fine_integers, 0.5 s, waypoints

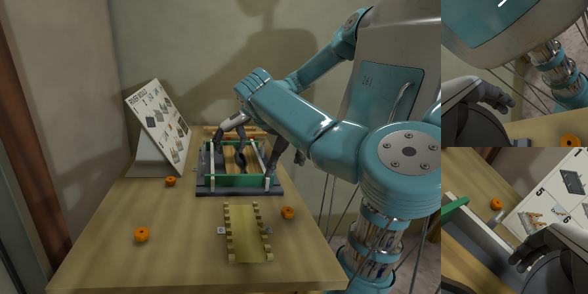R 440 -215 80, 0 0 -100, 100 -1 0, 54, tips 15 11 124, 21 81 126, 4 80 126. L 327 20 143, -1 0 -100, 86 51 0, 96, tips 15 9 124, 22 -103 125, 4 -103 126. Base. Camera 524 533 431, -6 -91 -41, -100 6 2
44032,-21492,7998,22351,22068,-6,5419,1452,1128,12434,2127,8062,12569,364,8031,12554,32663,1976,14293,-15600,-27203,2,9600,1511,946,12387,2152,-10284,12486,429,-10337,12551,0,0,0

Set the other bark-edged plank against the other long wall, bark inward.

46153,-21527,6951,22357,22073,-22,9600,1493,-1261,12350,2132,10546,12441,410,10590,12512,32674,1980,14299,-15602,-27205,3,9597,1533,882,12427,2157,-10262,12492,427,-10331,12556,20,-16,-4
